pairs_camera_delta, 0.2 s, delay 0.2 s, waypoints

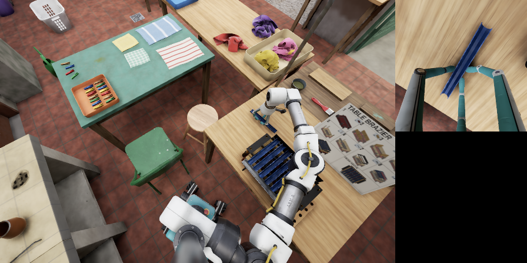R 416 -79 1082, 11 33 94, -77 63 -14, 29, tips 0 -24 199, 16 11 198, -16 11 198. Base. Camera 972, 0 -41 -91

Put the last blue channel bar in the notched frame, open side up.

position x=+0 y=-24 z=-54 grip=-17 thumb thumb_x=+0 thumb_y=+11 thumb_z=-3 index index_x=-7 index_y=-9 index_z=-3 middle middle_x=+7 middle_y=-10 middle_z=-3 | base forward=+0 left=-1 turn_left=+0.0
